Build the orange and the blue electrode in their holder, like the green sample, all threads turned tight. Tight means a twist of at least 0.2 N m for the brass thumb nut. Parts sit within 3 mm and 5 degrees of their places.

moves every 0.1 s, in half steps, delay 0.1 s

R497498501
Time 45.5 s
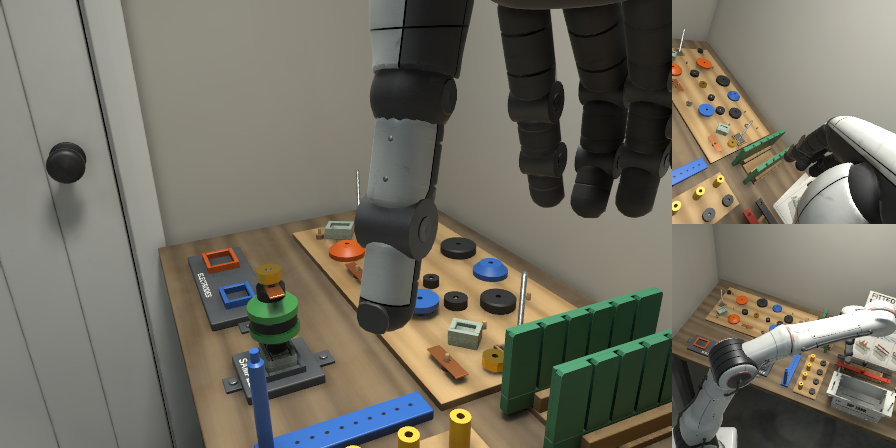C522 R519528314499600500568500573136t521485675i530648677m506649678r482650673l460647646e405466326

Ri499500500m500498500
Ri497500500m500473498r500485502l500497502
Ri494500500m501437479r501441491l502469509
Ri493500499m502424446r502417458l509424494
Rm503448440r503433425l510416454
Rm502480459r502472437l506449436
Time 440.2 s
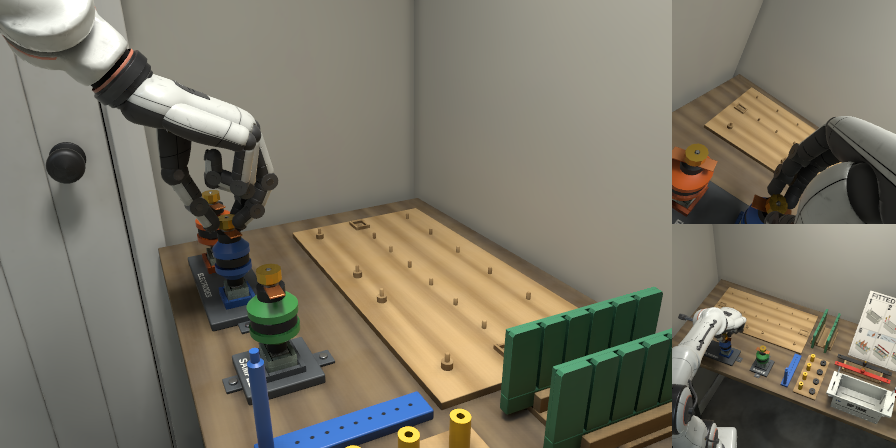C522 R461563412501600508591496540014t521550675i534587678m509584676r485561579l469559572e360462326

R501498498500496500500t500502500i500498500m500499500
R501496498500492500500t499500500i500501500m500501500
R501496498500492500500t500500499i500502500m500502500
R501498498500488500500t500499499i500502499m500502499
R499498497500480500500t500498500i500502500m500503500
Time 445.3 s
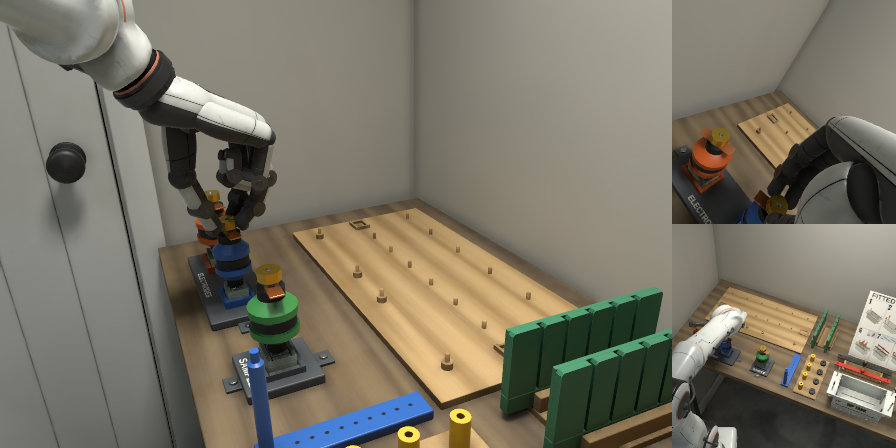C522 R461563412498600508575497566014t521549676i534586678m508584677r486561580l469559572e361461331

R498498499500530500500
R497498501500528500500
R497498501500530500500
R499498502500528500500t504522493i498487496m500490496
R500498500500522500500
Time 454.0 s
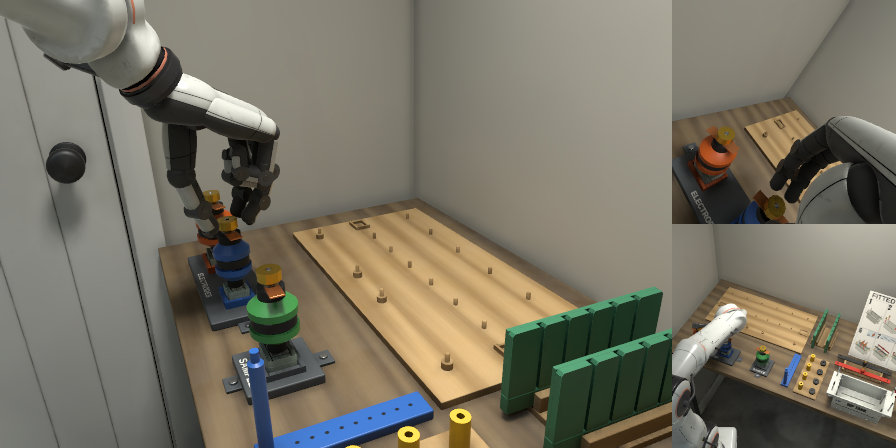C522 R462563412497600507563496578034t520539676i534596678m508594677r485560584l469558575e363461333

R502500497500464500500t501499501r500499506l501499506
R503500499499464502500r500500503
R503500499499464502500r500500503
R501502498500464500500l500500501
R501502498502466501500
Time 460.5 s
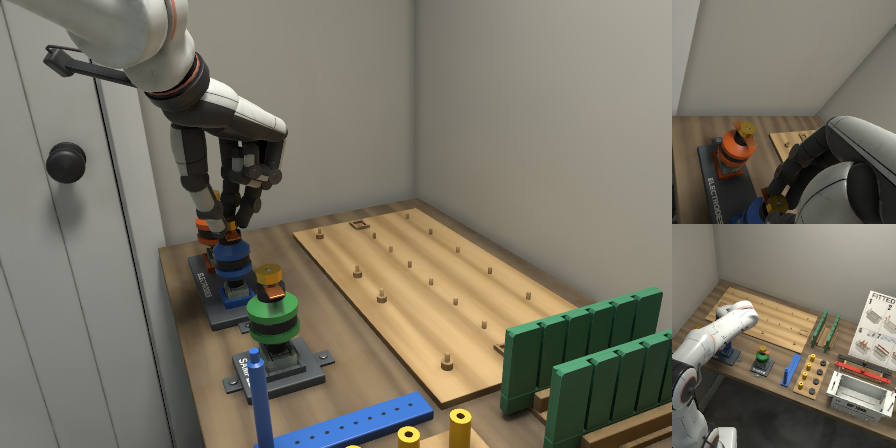C522 R462564412495600506542497591013t520551676i534587678m508583676r486561579l469559572e370460337

hold
hold
R498498499501508498500
R498498499501516498500
R498498499500518500500
R498498499500518500500
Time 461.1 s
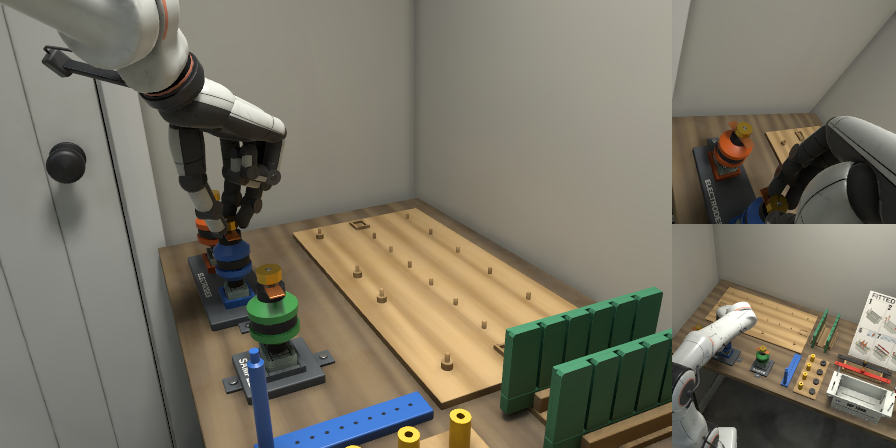C522 R462564412496600506547496588013t520551676i534587678m508583676r486561579l469559572e368460336

R498498499500518500500
R498498499501518498500
R500498500501518498500
R498498499500518500500t511537484
R498498499500518500500
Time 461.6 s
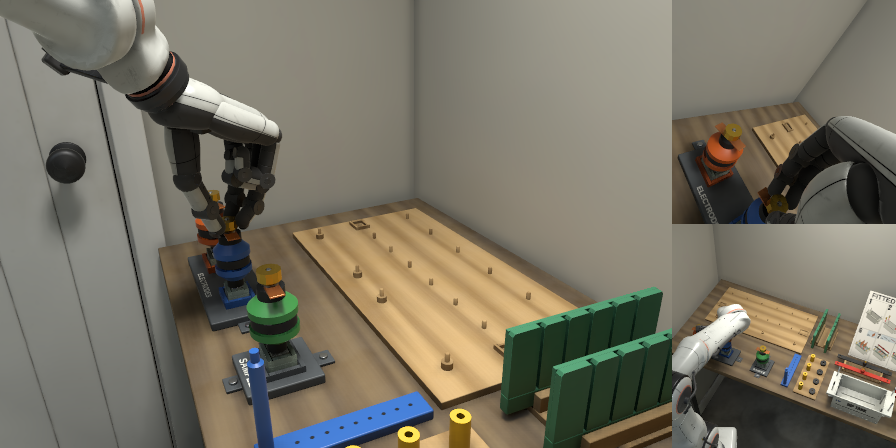C522 R461564412496600507561496579013t520551676i533586678m508583676r486561579l469559572e364461334

R500498500500518500500
R500498500500514500500
hold
hold
R500498500501502498500
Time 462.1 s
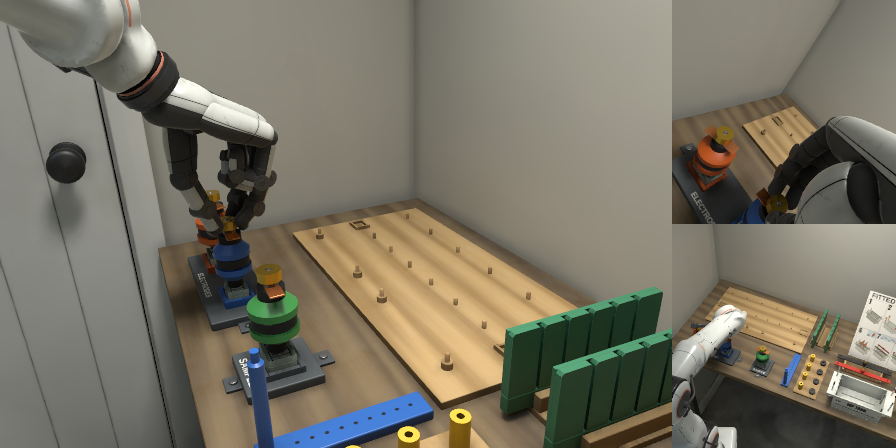C522 R461564412497600507569497572013t521551676i533587678m508583676r486561579l469559572e362461332

hold
R501498498500502500500
R501498498
hold
hold
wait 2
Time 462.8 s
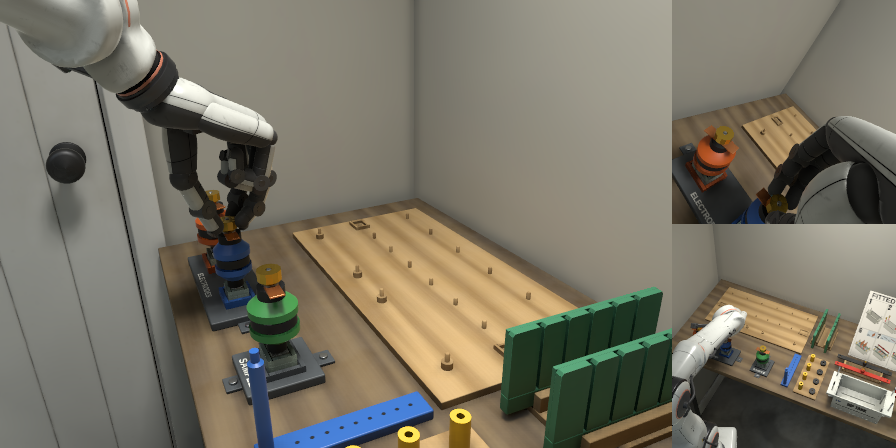C522 R461564412497600507569497572013t521551676i535586678m508583676r486561579l469559572e362461332

Rt511536484i496474489
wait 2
R500498500500508500500
R498498499500514500500t511535485m500487494
R498498499501516498500
R500498500501512498500t511534486
R500498500500506500500
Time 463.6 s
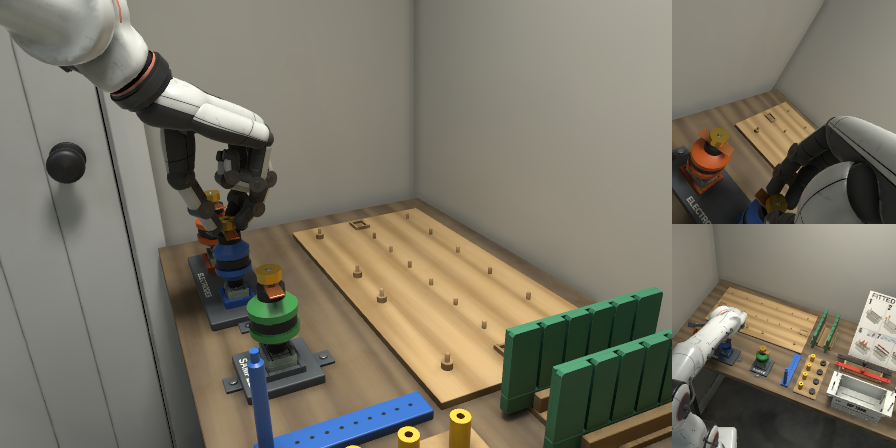C522 R461564412498600508575496566012t522550676i536586678m508583676r486561579l469559572e360462330

Rt509534486m500489495
Rt507533486
hold
hold
hold
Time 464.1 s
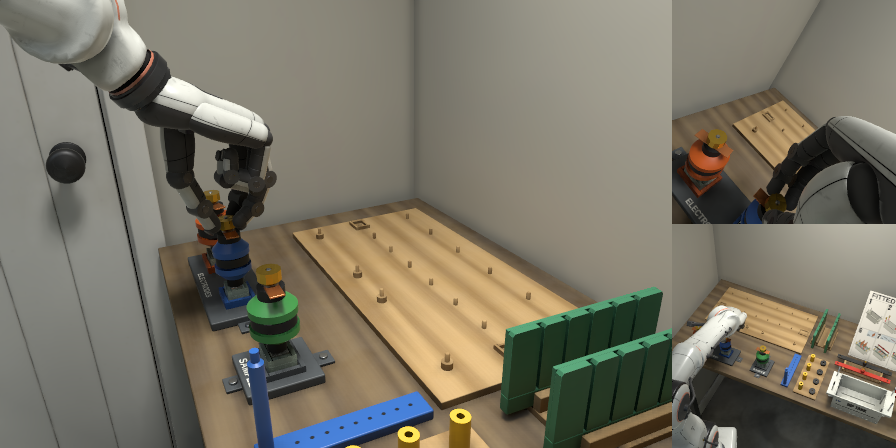C522 R461564412498600508576497565012t524550676i536586678m509581676r486561579l469559572e360462330

hold
Rt506533487i494475490m499491496
hold
hold
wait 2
R501498498500496500500t504525491i495481493m500494497
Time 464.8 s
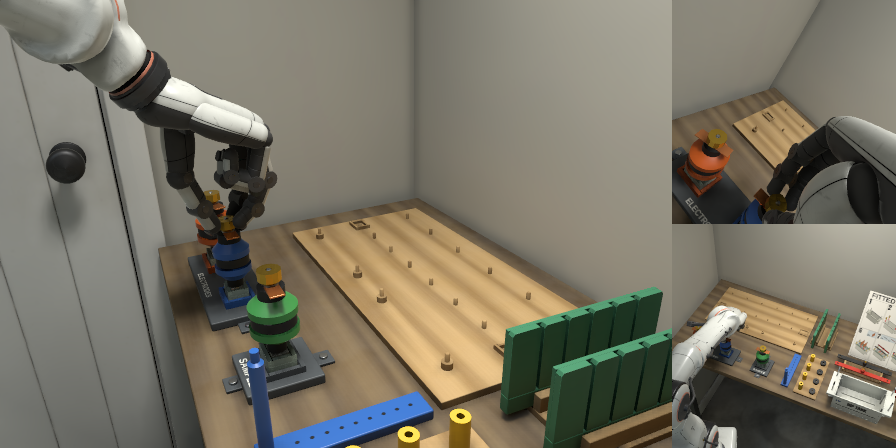C522 R461564412498600508576497565012t524550676i535587678m508581676r486561579l469559572e360462330

R501498498500492500500t501509498i498493498m500498499
R501498498500490500500t500499500i501500500m500501500
R500496500500490500500i501501500
R500496500500492500500t500499500i500502500m500502500
Rt500499500i499502500m500502500
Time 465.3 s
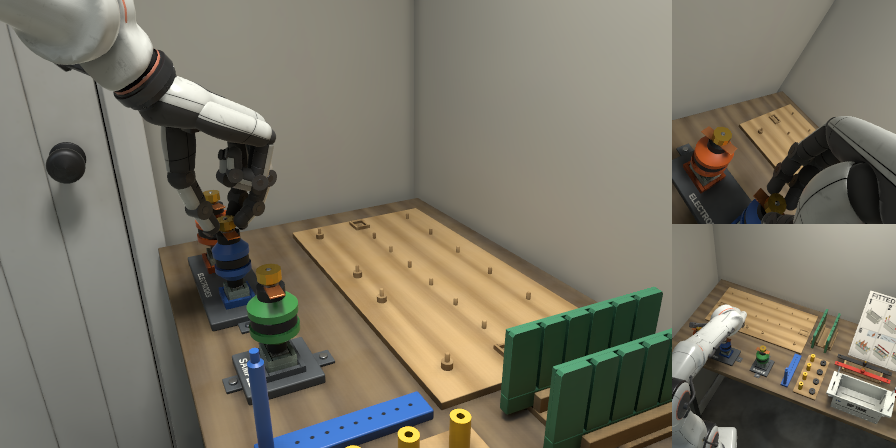C522 R461563412497600507571497571017t524547677i536589679m508583676r486561579l469559572e361461331

Rt500494499i499505499m500507500r500499502l500499502
Rt499491499i499507499m501512501
Rt498493500i499504500m501510502r500497508l501497507
Ri499500501m501504502r500498505l501498505
Ri500498500r500496506l502497505
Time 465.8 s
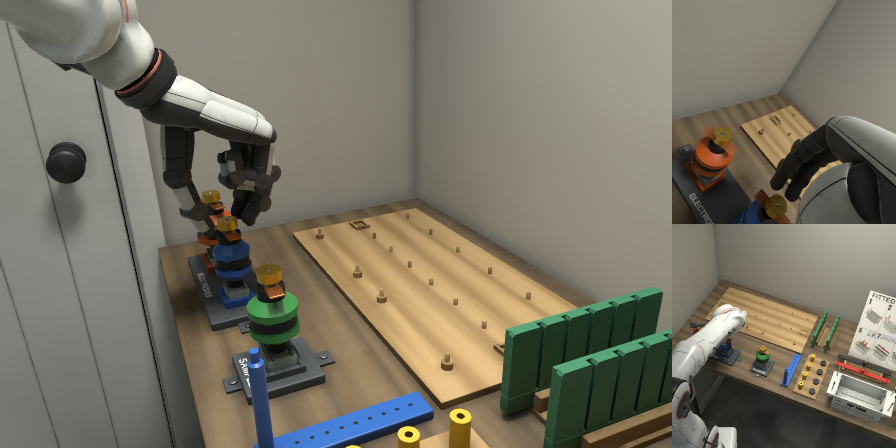C522 R461563412497600507570497571034t523539676i534596678m508594677r486559583l469557575e361461331

R500500500500502500500t499501500m500498500r500499508l501499507
R500500500500514500500t500505499i500497499r500500506l501500505
R499500502500526500500t499501500i500499500r500501504l500501503
R498498503500530500500t500505499i499497499m500497499r500501500l500501500
R498498503500530500500t501511498i499494499m500493498r500500496l500501497
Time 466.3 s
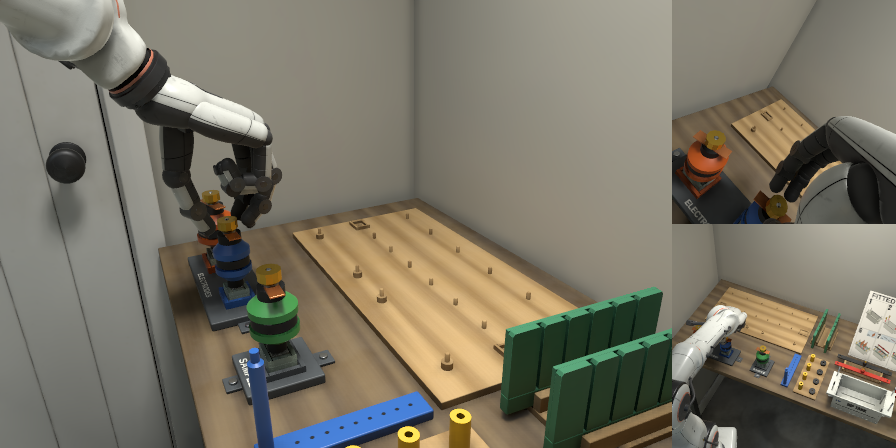C522 R461563412498600507579497561030t521541676i534592678m509593678r486557594l470555584e360462330

R498500503501530498500t500498501i500501501m500500501r500500501l500500501
R499500504501528498500m500503501r500500502
R499500504500530500500t499492502l501500502
R499500504499532502500t500497500i500501500l501500500
R499498504500534500500
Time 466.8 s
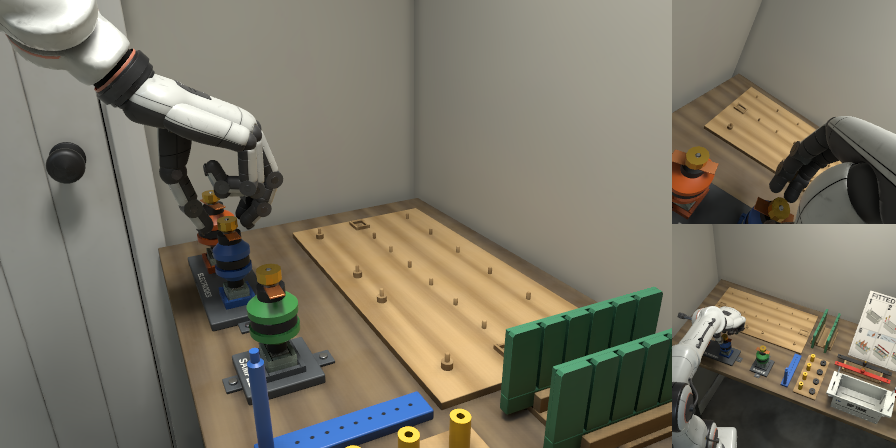C522 R461563413501600508593497536032t521540677i534593679m509593678r486557594l470556585e361462327

R499498504500534500500t500501500
R499500504500532500500
R501500503500518500500
hold
hold
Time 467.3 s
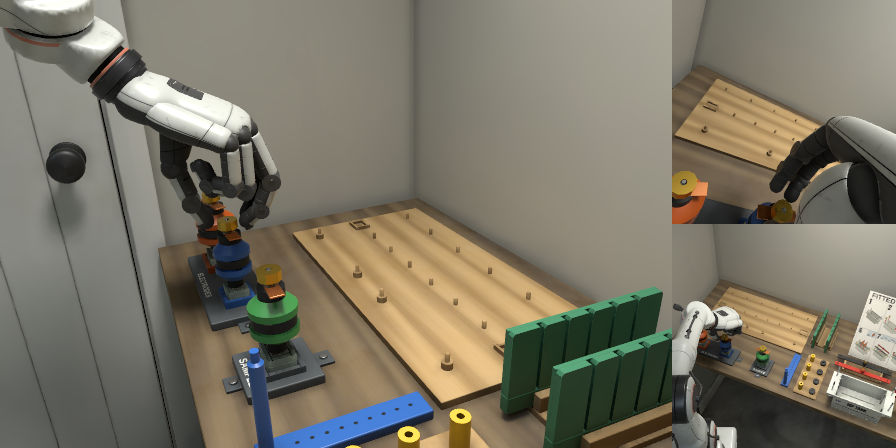C522 R461563415503600508599496512031t521540677i533593678m509593678r486557594l470556585e365461328

hold
R499504497
R499508497
R501510498
R503508499
R501508498
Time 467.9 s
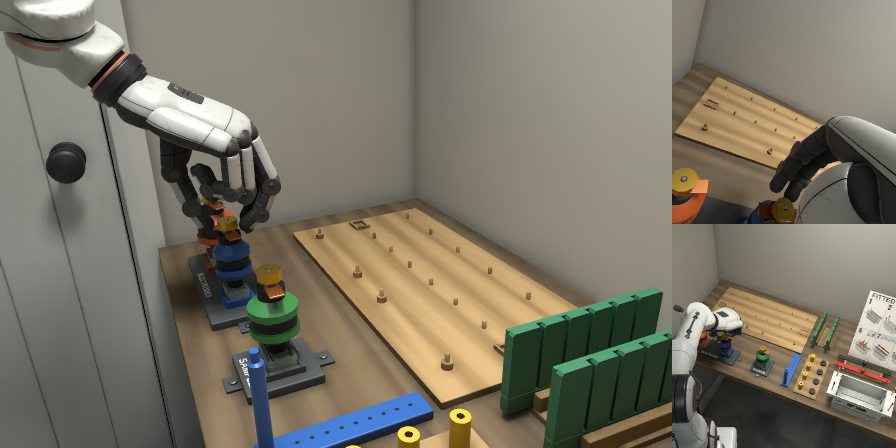C522 R461565414503600508599496513031t521540677i533593678m509593678r486557594l470556585e365461328

R501508498
R500504500500502500500
hold
R498500499
hold
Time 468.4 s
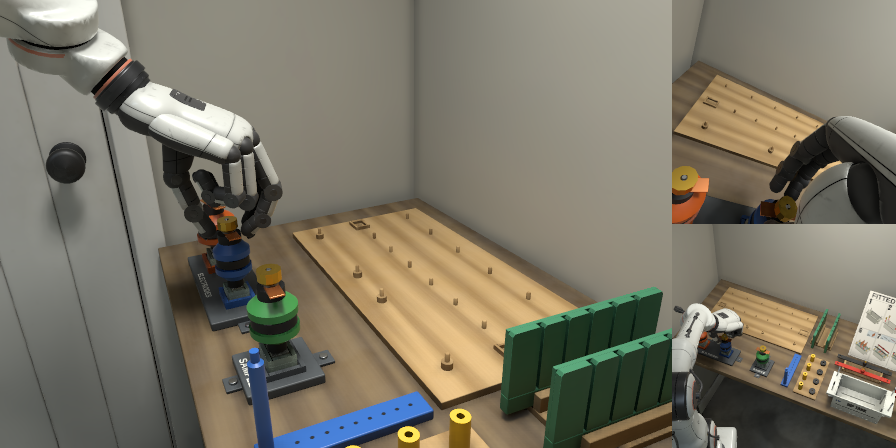C522 R462566414503600508599496512031t521540677i533593678m509593678r486557594l470556585e366461329

hold
hold
R501500498500506500500
R501500498500514500500
R502498501500516500500
R502498501500516500500
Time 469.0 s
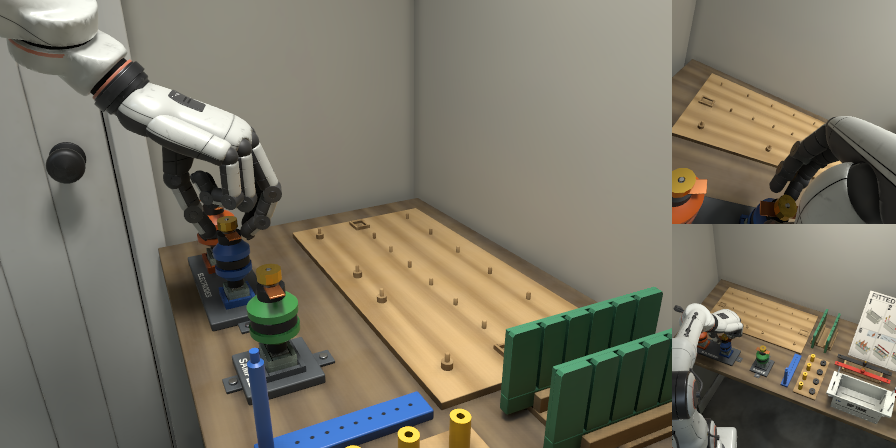C522 R462567414503600508600496507031t521540677i533593678m509593678r486557594l470556585e367461330

R500500500500518500500
R501500498500518500500
R500500500500516500500
R500498500499516502500
R500500500499516502500
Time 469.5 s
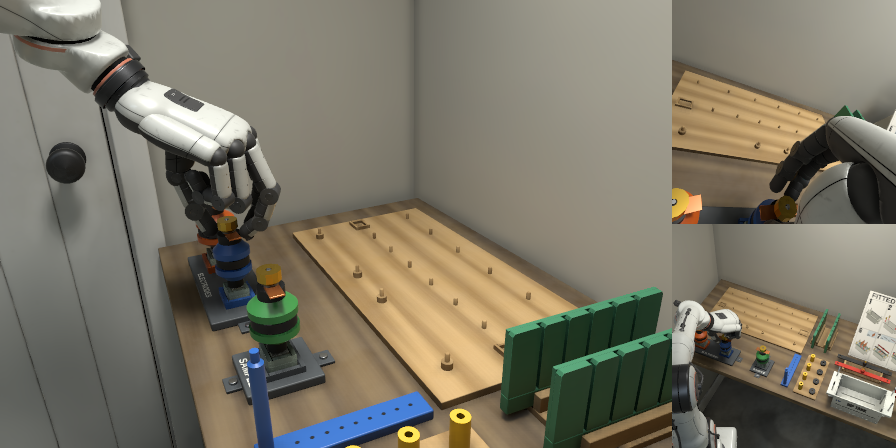C522 R462566414505600507600496492031t521540677i533593678m509593678r486557594l470556585e369460332

R501500498500516500500
R501500498500516500500
R501500498500516500500
hold
hold
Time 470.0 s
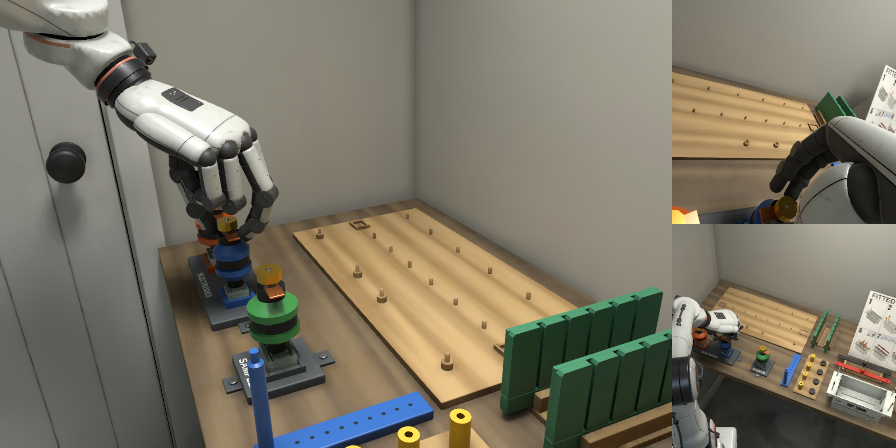C522 R462566414506600507597496475032t521540677i533593678m509594678r486557594l470556585e372460336

hold
R500500500499506502500
R500500500499508502500m500499500
Rt501500499
R499500497500502500500
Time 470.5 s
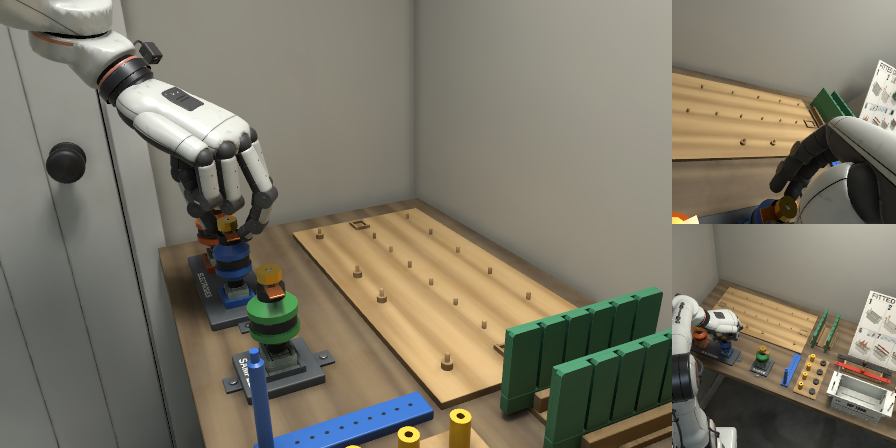C522 R462566414505600506596497472032t521540677i533593678m509594678r486557594l470556585e373460337

Rm500498500
hold
R501500498500498500500m500498499
R499500497500492500500m500498499
R498498499500484500500
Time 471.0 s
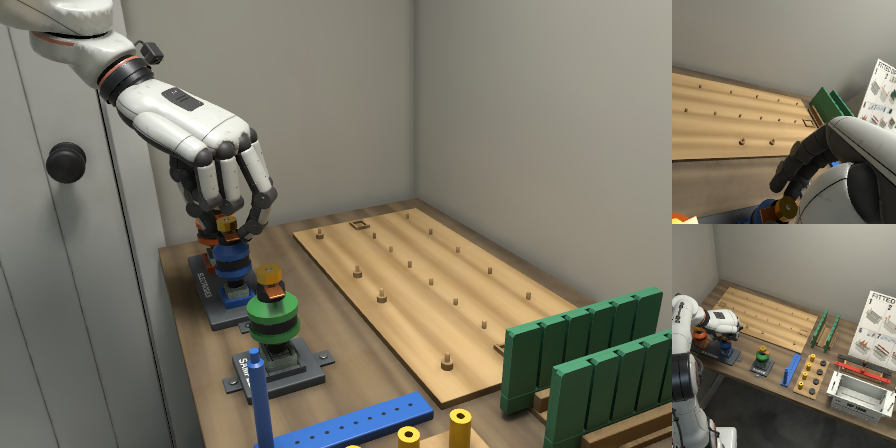C522 R462566414505600506596497471033t521539676i533593678m509593678r486557594l470556585e373460337

R498498499500480500500t501501501
R498498499501480498500
R499498497501480498500m500501500
R501498498500480500500t499500500
R500498500500480500500
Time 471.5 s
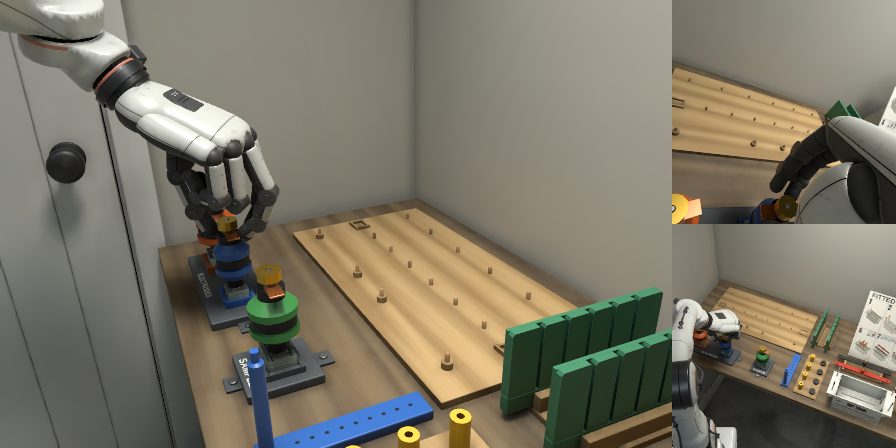C522 R462566414505600506599496489031t522540677i533593678m509592678r486557594l470556585e370460333

R498498499500480500500
R499488497
R501480498
R500484500
hold
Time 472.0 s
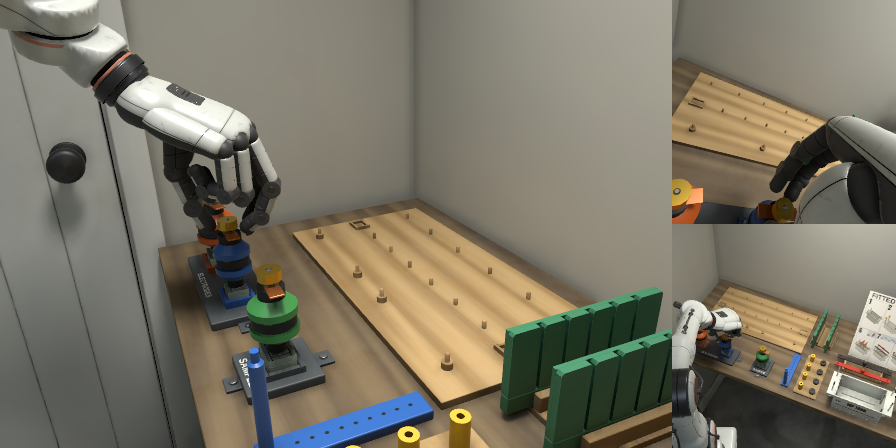C522 R462564414503600507600496502032t521540677i533593678m509593678r486557594l470556585e367461330

hold
hold
R501482498500494500500
R500464500501488498500
R497462508501478498500
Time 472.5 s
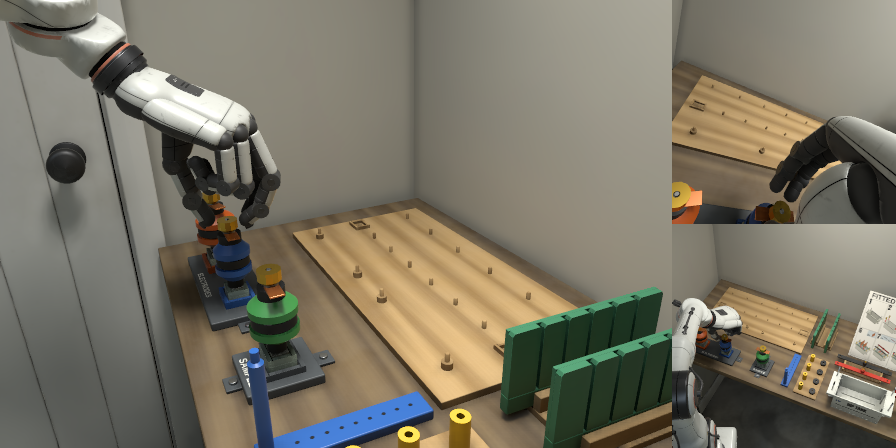C522 R462561414503600507600496504032t521540677i533593678m509593678r486557594l470556585e367461329

R493476517500468500500
R493486529500462500500
R491494532500462500500
R491498532500462500500
R491500532502462501500
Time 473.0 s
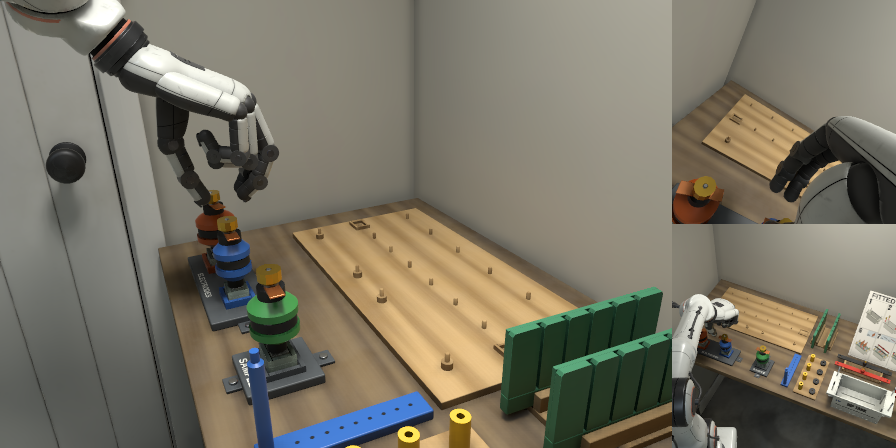C522 R460556421501600507594496535032t521540677i533593678m509593678r486557594l470556585e364462327

R491500532502462501500
R491500532502462501500
R493502533503462499500
R492506531503464499500
R493518522502468501500
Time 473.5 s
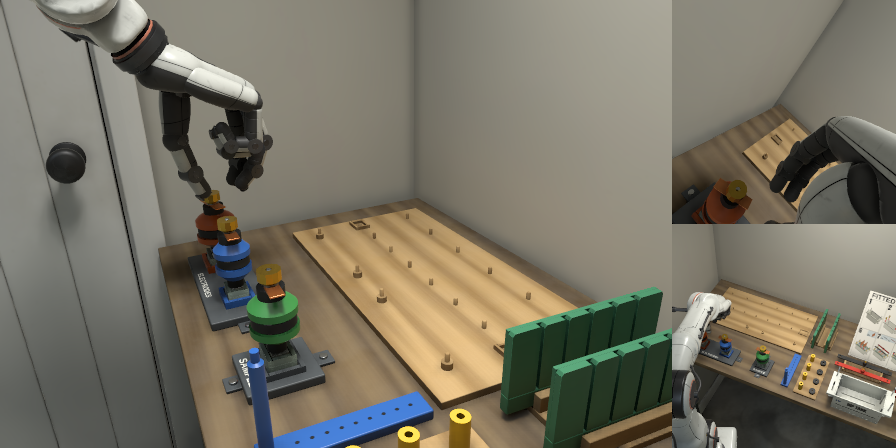C522 R457557430499600507575496566032t521540677i533593678m509593678r486557594l470556585e366461331

R497528512502472501500
R499530504502484501500
R498524499
R498512499502500501500
hold
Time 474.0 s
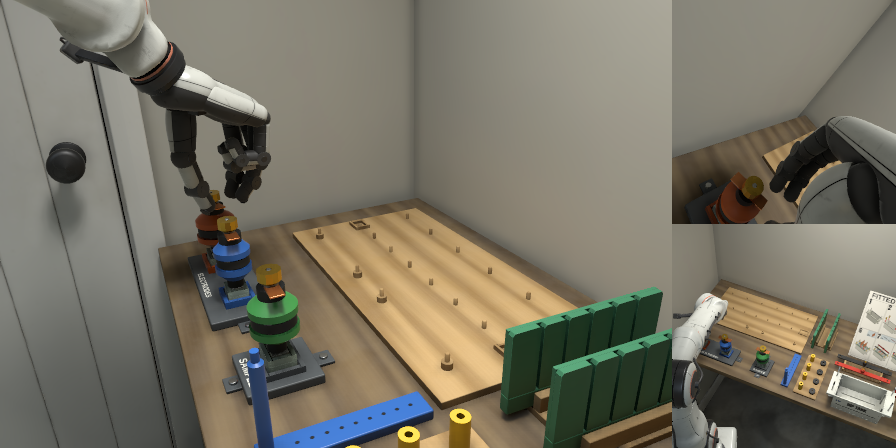C522 R456563433498600507563496578032t521540677i533593678m509593678r486557594l470556585e370460335

hold
R499500497
R499502497
R499506497
R499512497
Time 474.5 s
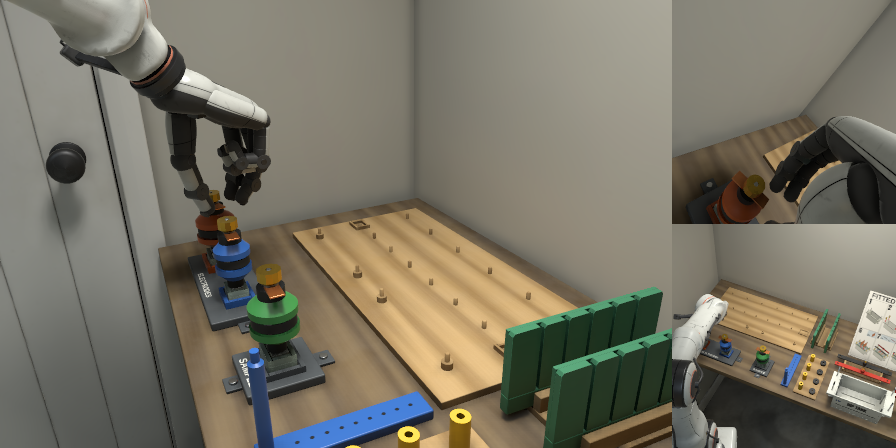C522 R456564433497600507563496578032t521540677i533593678m509593678r486557594l470556585e371460336

R499514497
R498512499
R498508499
R498504496
R496500495
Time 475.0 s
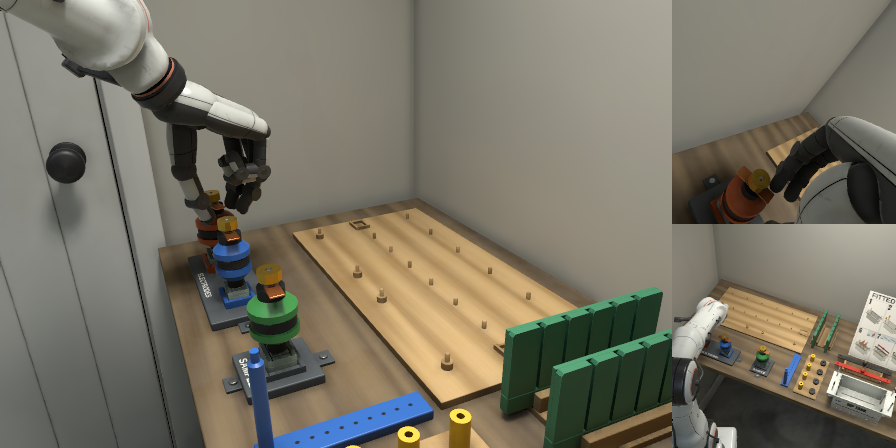C522 R456567432497600507563496578032t521540677i533593678m509593678r486557594l470556585e371460336

R496498495
R498498496
hold
R501500496
R499500494
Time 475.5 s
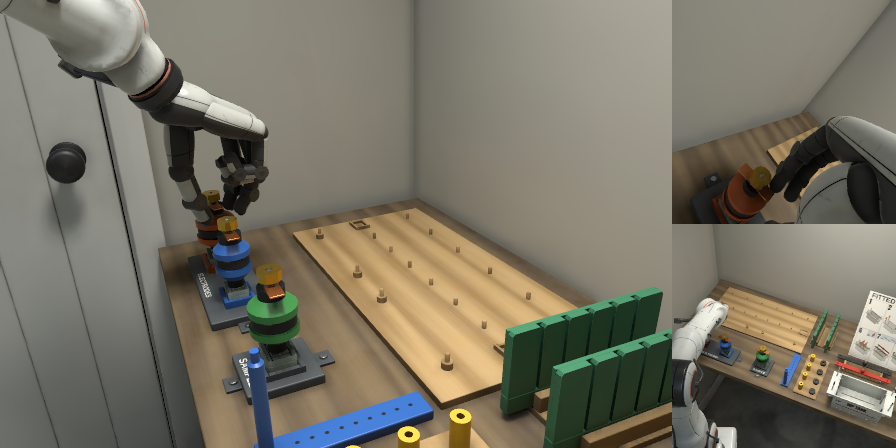C522 R455567432497600507563496578032t521540677i533593678m509593678r486557594l470556585e371460336

hold
hold
hold
R503494499i500501500
R504488501
R503474499
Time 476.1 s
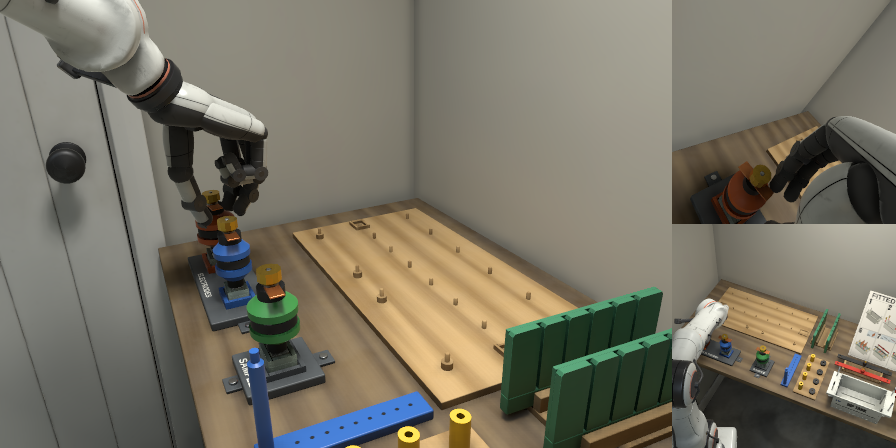C522 R455567431497600507563496578032t521540677i533593678m509593678r486557594l470556585e370460335

R501464498500498500500
R499466497500486500500
R500474500500472500500
R500482500499466502500
R501482503499464502500
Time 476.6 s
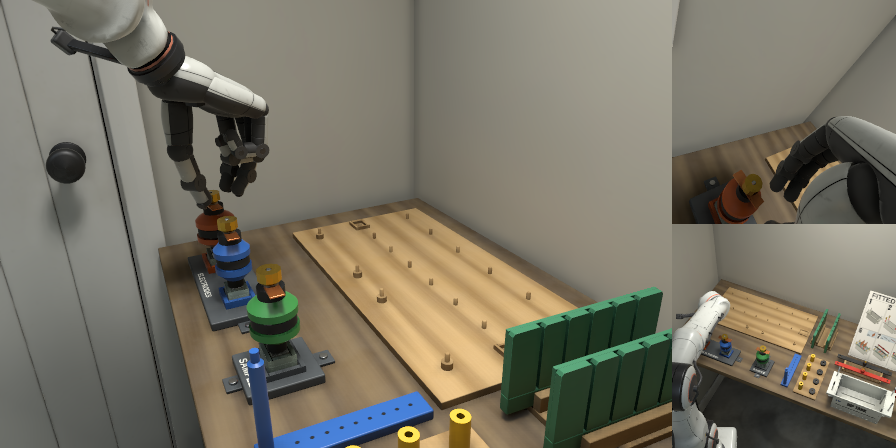C522 R456559431497600507554496584032t521540677i533594678m509593678r486557594l470556585e369460335

R497484508500464500500
R495488511502464501500
R494492513502464501500
R493496514500464500500
R492500516499466502500
